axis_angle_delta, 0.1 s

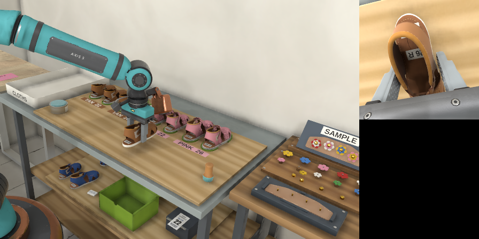R 504 -293 66, 0 0 -100, -13 99 0, 50. Base. Camera -169 -1122 675, 65 61 -45, 71 -71 7

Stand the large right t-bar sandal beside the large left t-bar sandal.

position: 3.0 3.2 4.8; rotation: -0.10 0.21 -0.97 0.2; gripper: 4.6
base: 0.0 0.0 0.0
